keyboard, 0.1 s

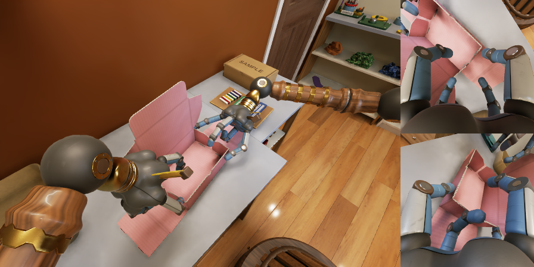R 55 556 393, -61 45 -65, -74 0 68, 164, tips 0 -53 180, 72 0 179, -3 131 169, 26 -1 113. L -103 481 210, 23 93 29, 73 4 -68, 96, tips 0 58 179, 58 0 179, 0 -58 179, -58 0 179. Base. Camera 623, -1 77 64, 100 1 0

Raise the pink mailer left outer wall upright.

R> x15 L> a12 f9 s11 k1 q2
